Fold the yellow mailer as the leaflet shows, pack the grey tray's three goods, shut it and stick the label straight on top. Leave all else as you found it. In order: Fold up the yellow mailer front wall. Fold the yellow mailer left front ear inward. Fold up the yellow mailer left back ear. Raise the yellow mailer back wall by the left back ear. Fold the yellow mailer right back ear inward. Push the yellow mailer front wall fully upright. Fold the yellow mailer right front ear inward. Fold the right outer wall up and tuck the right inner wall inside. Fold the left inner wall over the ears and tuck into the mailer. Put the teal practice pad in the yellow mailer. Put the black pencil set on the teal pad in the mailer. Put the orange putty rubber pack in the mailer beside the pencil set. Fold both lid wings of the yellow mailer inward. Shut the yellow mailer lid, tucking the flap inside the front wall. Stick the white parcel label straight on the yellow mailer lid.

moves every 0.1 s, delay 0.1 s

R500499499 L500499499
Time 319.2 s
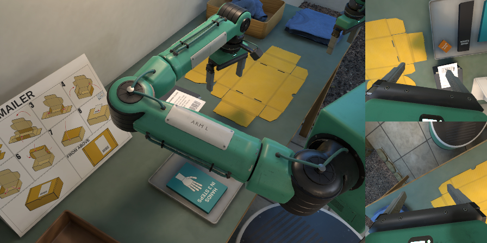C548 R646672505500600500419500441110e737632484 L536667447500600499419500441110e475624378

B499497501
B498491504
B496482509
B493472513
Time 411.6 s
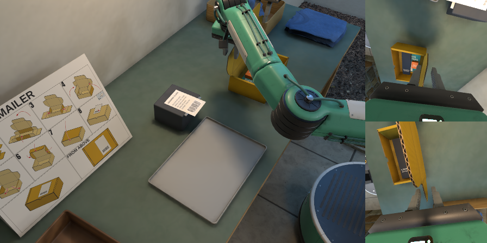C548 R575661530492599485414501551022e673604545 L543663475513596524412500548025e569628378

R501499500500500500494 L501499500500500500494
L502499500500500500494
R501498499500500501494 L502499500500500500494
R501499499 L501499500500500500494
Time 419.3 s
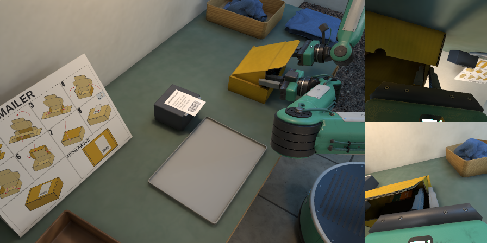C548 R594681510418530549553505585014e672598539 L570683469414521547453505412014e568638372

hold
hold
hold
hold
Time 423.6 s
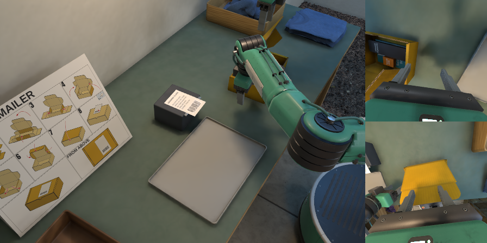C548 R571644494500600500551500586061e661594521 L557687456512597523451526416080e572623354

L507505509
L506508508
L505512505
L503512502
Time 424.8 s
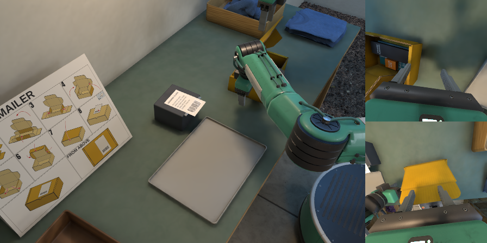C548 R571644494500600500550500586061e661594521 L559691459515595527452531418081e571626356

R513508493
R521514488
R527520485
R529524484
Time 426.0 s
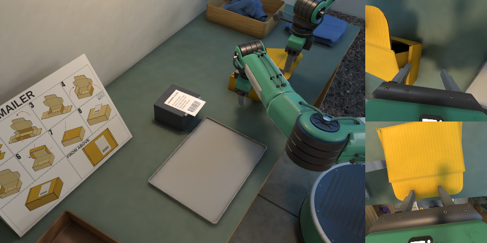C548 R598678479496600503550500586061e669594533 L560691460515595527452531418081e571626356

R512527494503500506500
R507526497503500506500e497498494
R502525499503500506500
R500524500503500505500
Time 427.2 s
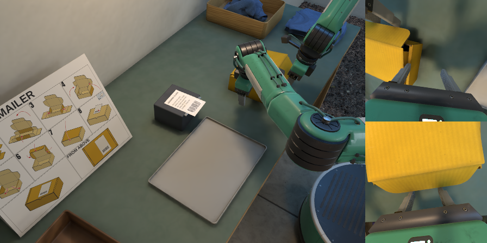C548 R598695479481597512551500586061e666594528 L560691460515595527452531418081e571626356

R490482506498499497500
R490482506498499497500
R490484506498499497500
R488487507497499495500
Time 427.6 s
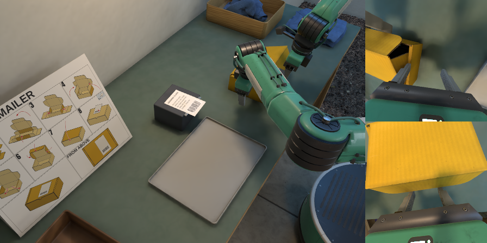C548 R594687481486599509550499586061e667595531 L560691460515595527452531418081e571626356

R487491508495500493500
R489498507495500494500
R493504505497499495500
R496508503498499497500
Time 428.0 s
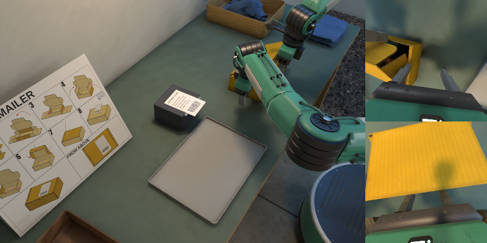C548 R590686483494600503551500586061e666599532 L560691460515595527452531418081e571626356

R499509501499500498500
R500506501
hold
hold
L499508497
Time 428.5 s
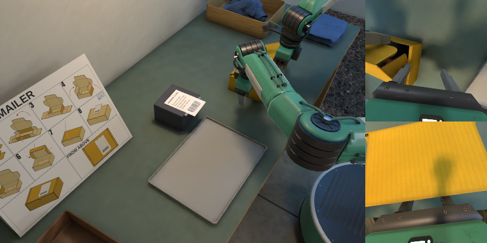C548 R590687483497600503550500586061e664601532 L560691460515595527452531418081e571626356

L498500497e500492507
L496488497495501503500e501488506
L493475498497502502500e502485504
L493464503
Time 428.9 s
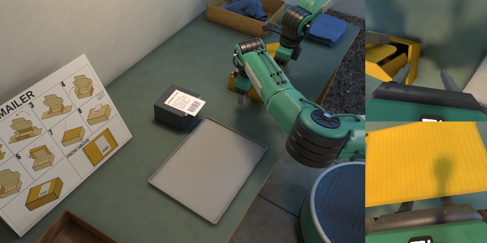C548 R590687483497600502550500586061e664601532 L558689459514596524451527417080e571624357

L493463509
L501476518499500501500
L510491524
L512507518
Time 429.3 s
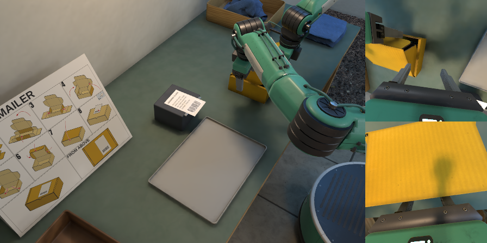C548 R590687483497600502550500586061e664601532 L557676464513597522450526417080e572618363

L508517506
L506522498
L506524497e499506498
R502503500501500501500 L505522497
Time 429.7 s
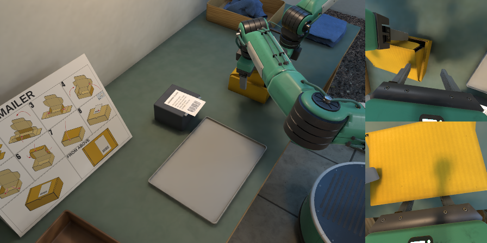C548 R590687483497600502550500586061e664601532 L560681467513597522450526417080e571620364

R504501499502500503500 L504518498
R507496497503501505500 L503515498
R510489496503501506500 L502510499
R514482493503501505500e510479496 L501508499
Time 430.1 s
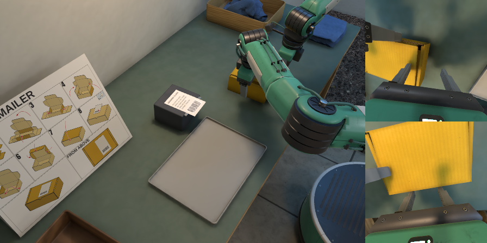C548 R592686482492600505551500586061e667596532 L561689466513597522450526417080e571622363

R517478491e511479496 L501508499
R519477489501500501500 L501506500
R518479490
R512486494
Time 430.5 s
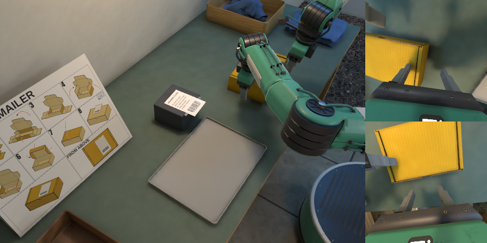C548 R599677478488599508552500585061e672587530 L562691466513596523450526418080e570623363

hold
hold
hold
R501500500
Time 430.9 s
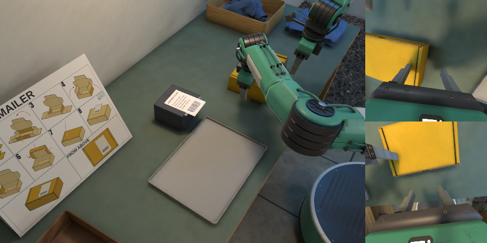C548 R600675477488599508552500585061e673586530 L562691466513596523450527418080e570623363

hold
R500500499
hold
hold
R501500501
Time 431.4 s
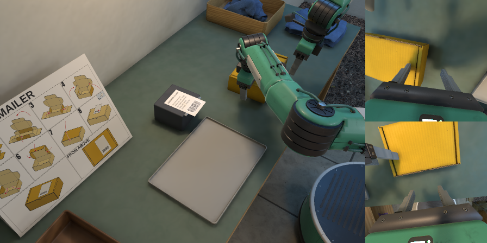C548 R600675477488599508552500585061e672587530 L562691466513596523450527418080e570623363

hold
R501500502 L500501500
R499499511 L501493500
R497498523499500499494 L502483499499500501500
R496497534499500498500 L502470496499502503500
R495497541499500498500 L499464492499506507494e504483496
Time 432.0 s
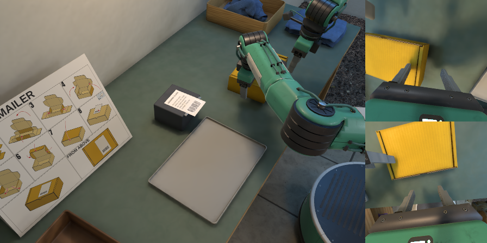C548 R599675482489599507552500586056e674588533 L562688466513597522450526418080e571622363

R494498544498500498500 L492472484497511513500e505483491
R493498544498500498494 L486486477495516518494e505487488
R493498545499500498500 L482494473494518520500e505491485
R493498544499500498500 L481497473494518521494e505494483
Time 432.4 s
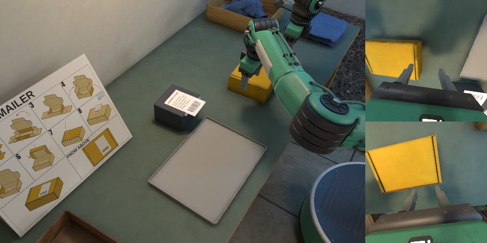C548 R596674500492600504552500586049e678592542 L558677459499598518434513426068e573615358

R494497544499500498500 L481497474495518521500e506495481
R494497545499500498494 L482496475494518521494e506498480
R494497544499499497500 L482496475494518521500e506501478
R493497545499499497494 L482496475494518521494e507502475
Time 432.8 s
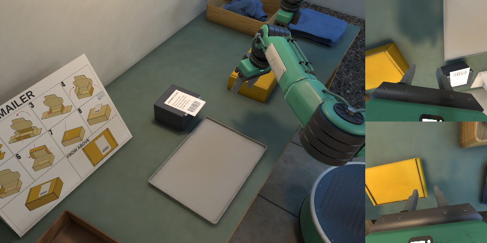C548 R593673519496600503551500586043e682597548 L550676448473595514417484447056e576613349

R493498544499500498500 L482495475494518521500
R494498541499500498500 L482495476494518520494
R497498526 L482495476495517520500
L482495478495517521494
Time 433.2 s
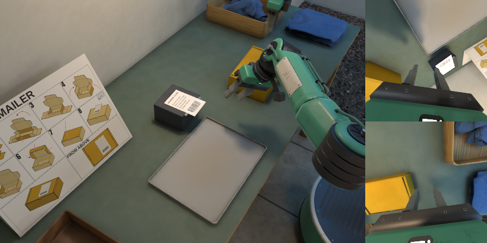C548 R589672540500600500551500586037e681604551 L540675436446583518416451477044e581617333

L483497480495518521500
R501499499501500501497 L482500485494518521495
R501499500500500500497 L480506492494518521500
L479511501495518521497
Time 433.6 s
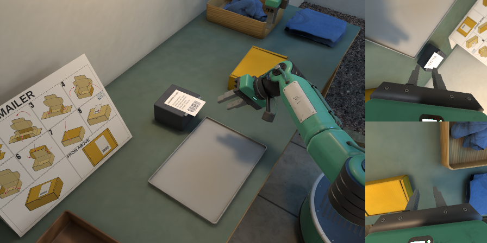C548 R589672540500600501551500586036e681603551 L533674429431567527430429499033e585622323

L478516509495518521500
L479518513495517519500
L487512509497511512500e496514503
L496503504e498508501
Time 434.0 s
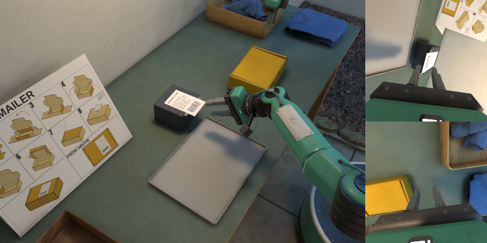C548 R589672540500600500551500586034e681603551 L523682432423547543459412523030e585630321

R502499500 L501499501e498502503
hold
hold
L496502504
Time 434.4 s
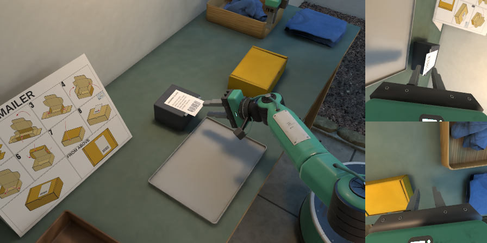C548 R589672540500600500551500586034e681603551 L522682432423545544461411523030e585631321

L491505507
L490505508
L492502507
L492500505
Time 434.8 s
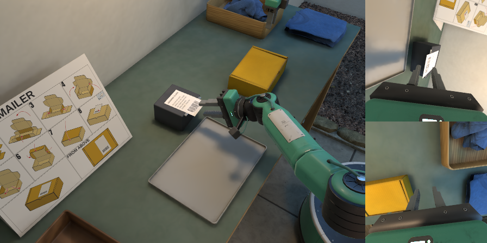C548 R589672540500600500551500586034e681603551 L519684434423545544461411523030e583631324

L493499505
L496499503
hold
hold
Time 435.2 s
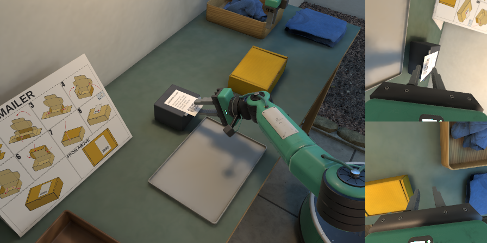C548 R589672540500600500551500586034e681603551 L516685436423546544461411523030e581631327

L501499500500499501470
hold
L501499500500500500500
hold
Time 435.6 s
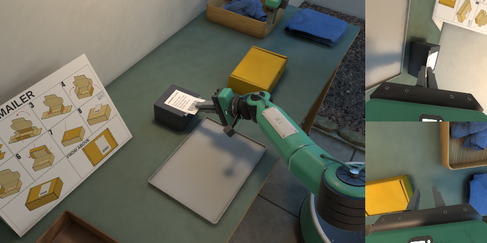C548 R589672540500600500551500586034e681603551 L515685436422545544461411522002e581631327

hold
hold
L503500500
L502494500
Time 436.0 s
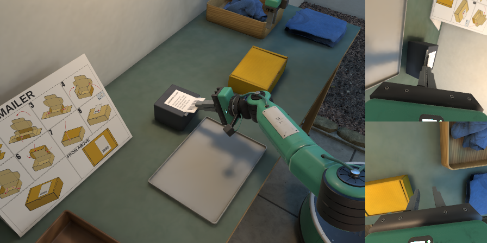C548 R589672540500600500551500586034e681603551 L515683436421543544462410521000e581631327

L501486501
L500478501e501487501
L499473502
L499470504
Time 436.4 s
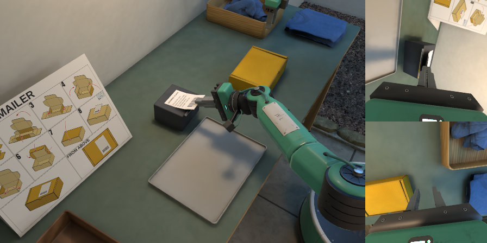C548 R589672540500600500551500586034e681603551 L515679437422545544461411522000e582628326

L508471510
L519474517500500501500
L531484526
L540493532501500501500e489490526
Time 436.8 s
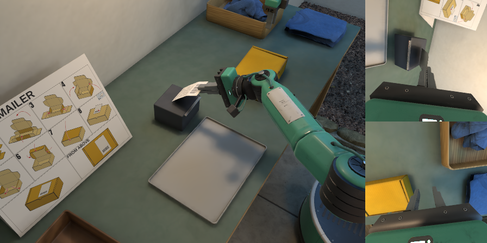C548 R589672540500600500551500586034e681603551 L519666442422545544461410522000e581623330

L544499535e487491532
L544498535501500502500e487491536
L544499534e487493540
L544498534501501502500e488494541
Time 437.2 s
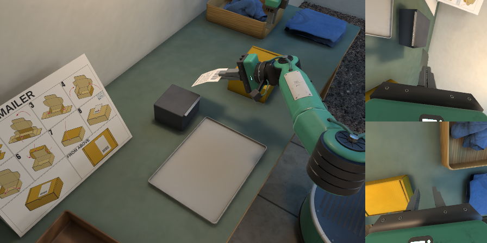C548 R589672540500600500551500586034e681603551 L535666455422543545463410521000e577619341

L544498534e490493546
L544499534501500501500e492492551
L544499535501500501500
L544498535
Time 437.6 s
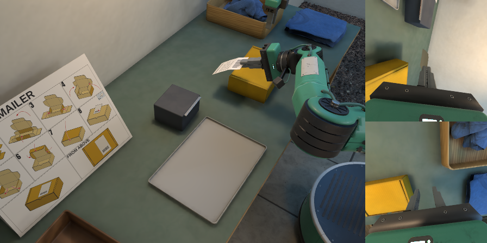C548 R589672540500600500551500586034e681603551 L556665472421541545465409520000e572615365

L544498534500501502500e500496557
L544499533501501502500e503496557
L542500532e506499555
L538504529501500501500e508503552
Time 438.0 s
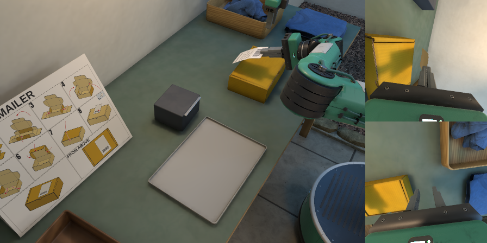C548 R589672540500600500551500586034e681603551 L572665485420539547467408520000e572614384

L527513521
L513521511
L504516503
hold
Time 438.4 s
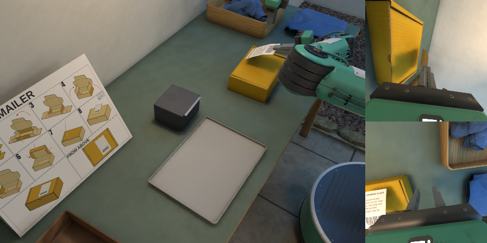C548 R589672540500600500551500586034e681603551 L584670494420537547468407519000e574617400

hold
hold
hold
hold
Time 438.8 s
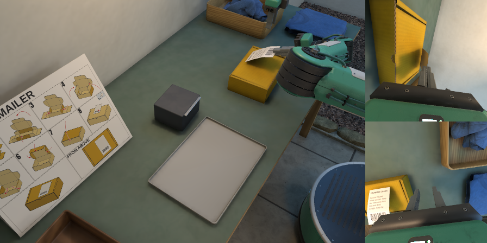C548 R589672540500600500551500586034e681603551 L584672494420537547468407519000e574618401

L500499499
L499499499
hold
hold
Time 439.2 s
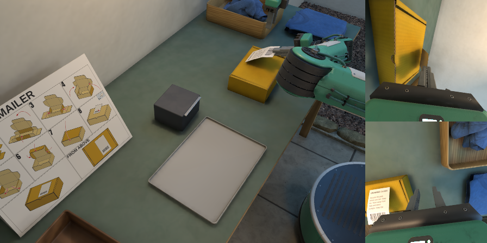C548 R589672540500600500551500586034e681603551 L584672494420537547468407519000e574618401

L501500499
hold
R497499493 L501501499
R491500483 L501504499
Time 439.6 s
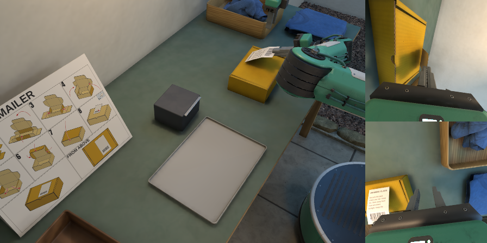C548 R589672540500600500551500586034e681603551 L584672494420537547468407519000e574618401

R483501471 L502509498
R477501461 L502513497
R474502455 L503514496
R474502454 L504513497
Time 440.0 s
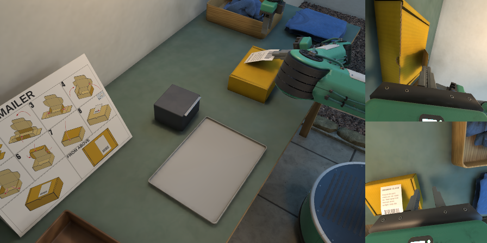C548 R582673529500600500551500586034e674604545 L584676494420538547468407519000e574621402

R475502455e470505467 L505512497e501506505
R476503456 L504511498
R480510464 L504510498
R487520477 L504511498
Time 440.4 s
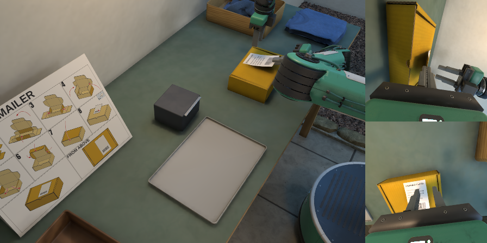C548 R570675507501600500551500586034e659608528 L585682493420537547468407519000e574625404

R494523490500500501500 L503508499
R499521496 L503503500
R502517499
R502513500
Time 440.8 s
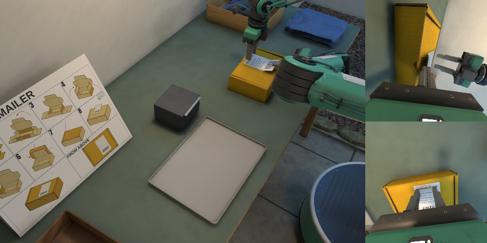C548 R567683503500600500551500586034e656612527 L586685492420537547468407519000e574626404

R501508501
hold
hold
hold
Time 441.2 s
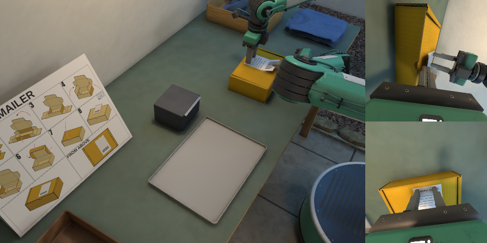C548 R567686503500600500551500586034e656613527 L586685492420538547468407520000e574626404

L501497499500500500510
L503496498
L511495492
L518494484500500500507
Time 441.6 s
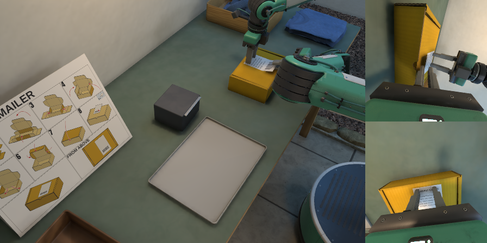C548 R567686503500600500551500586034e656613527 L587685492420538546468407520010e574626404

L509491474498500497500e496492481
L493488466496500494509e493485460
L483485461496499492500e491483443
L480484460495499491508e495484438
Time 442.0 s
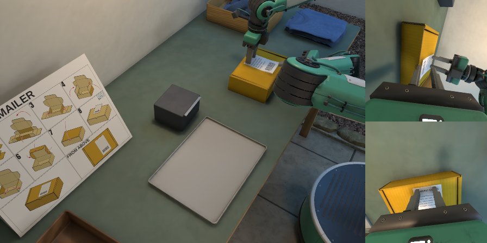C548 R567686503500600500551500586034e656613527 L589681482422543545464410522026e572623396

L479484460494500491500e499486434
L479484461495500492509e503489433
L479485460495500492500e508492434
L479485460494500491509
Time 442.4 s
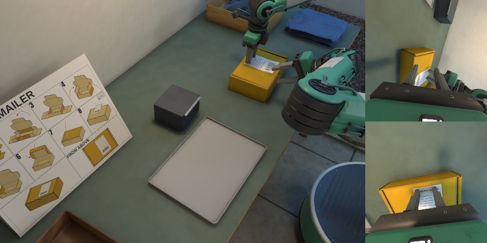C548 R567686503500600500551500586034e656613527 L580675464428556542452417528043e571616368

L479484460494500491500
L480484460495500491508
L480484460495499492500
L481485464495499492500e519505455
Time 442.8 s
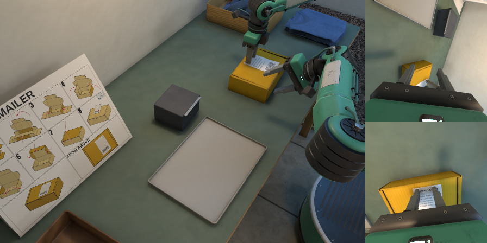C548 R567686503500600500551500586034e656613527 L571668447437568537442427535060e578616340

L488491478e513501474
Le504500492
L500499500499500500500
hold
